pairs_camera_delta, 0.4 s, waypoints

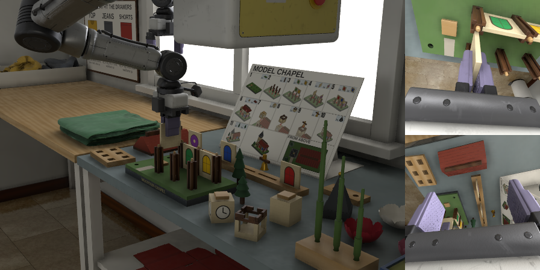R -122 -276 1620, -1 97 26, 79 -15 59, 94. L -84 -11 1306, -1 97 26, 61 21 -77, 5. Base. Camera 459, 1 -97 -26

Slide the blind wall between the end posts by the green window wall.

R: position x=+0 y=+0 z=+0 | L: position x=+1 y=+24 z=+6 grip=-5 | base forward=+0 left=+0 turn_left=+0.0
